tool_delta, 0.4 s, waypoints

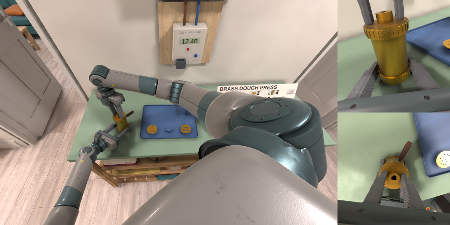R -274 643 485, 1 100 0, 91 -1 -41, 36. L -271 753 488, 42 31 85, 90 0 -44, 71. Base. Head -44 52. Camera 1610, 0 79 61, 100 0 0

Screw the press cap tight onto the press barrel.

R501500500501500374500 L500500500500500500490 B500500500
